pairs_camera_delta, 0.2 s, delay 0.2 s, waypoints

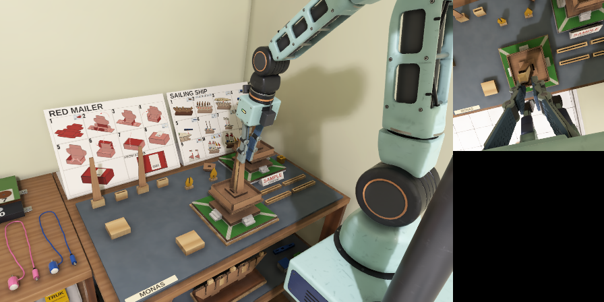R 56 10 888, -17 79 59, 81 -23 54, 15. Base. Camera 674, 8 -87 -48

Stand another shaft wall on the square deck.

position x=-1 y=+7 z=+4 rotation rx=-0.3 ry=-0.3 rz=-0.4 grip=-4 | base forward=+0 left=+0 turn_left=+0.0
